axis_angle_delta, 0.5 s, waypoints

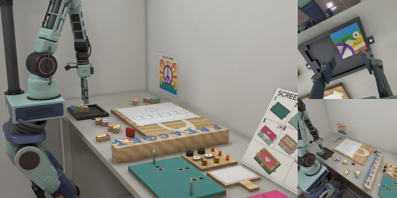R 281 232 76, 1 0 -100, 16 99 0, 69. Base. Camera -283 -1800 586, 40 88 -24, 91 -42 -1

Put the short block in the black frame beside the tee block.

position: 1.8 -10.0 1.1; rotation: 0.00 0.00 -1.00 52.3; gripper: 6.9
base: 0.0 0.0 0.0
